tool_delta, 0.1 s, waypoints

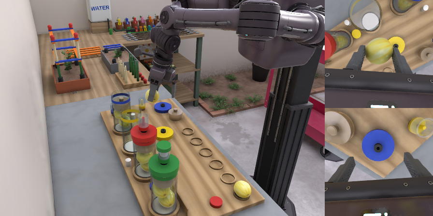R -1 621 1241, 0 100 0, -92 0 40, 99. L -36 471 932, -25 97 6, 22 0 97, 53. Base. Camera 727, 0 49 87, 100 1 0

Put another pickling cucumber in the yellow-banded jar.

R499499500500500500500 L549482519500501499498 B500500500
